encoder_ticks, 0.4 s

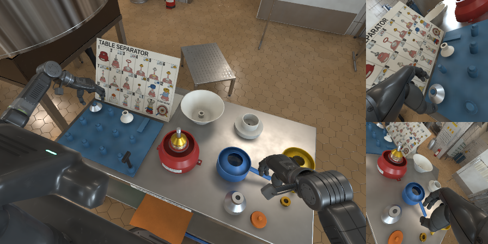R joints 105 89 -96 124 89 -57 6, 398 -328 195, 1 0 -100, 86 50 1, 26, tips 15 26 124, 24 67 125, 7 67 125, -10 41 66, -21 40 59. L joints 49 54 -26 61 87 -75 -57, 542 469 66, 0 0 -100, -71 70 0, 69, tips 15 -4 125, 24 -89 126, 6 -89 126, -10 -40 66, -22 -39 59. Torso joints 256. Base. Camera 62 -188 810, 56 23 -79, 39 -92 1
3245,3063,952,3461,3062,1403,2112,26,15,26,124,24,67,125,7,67,125,-10,41,66,-21,40,59,2601,2665,1749,2739,3036,1191,1402,69,15,-4,125,24,-89,126,6,-89,126,-10,-40,66,-22,-39,59,256,0,0,2048

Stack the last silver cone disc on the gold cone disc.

3245,3063,952,3461,3062,1403,2113,26,14,27,124,25,68,125,7,67,125,-10,41,65,-21,40,59,2593,2662,1750,2736,3036,1198,1397,69,15,-4,125,24,-89,126,6,-89,126,-10,-40,66,-22,-39,60,256,0,0,2048
